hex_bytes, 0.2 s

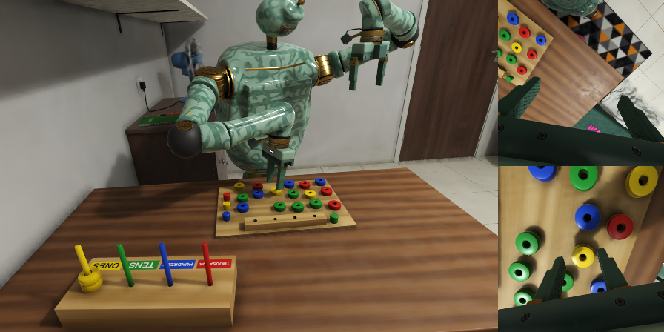R 61 424 788, -11 99 -7, -48 1 88, 46. L 363 151 904, 1 100 0, 87 0 49, 110. Camera 477, -2 42 91, 100 5 0

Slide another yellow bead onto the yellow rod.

7EB8027FB80080080095E800800800800800800000
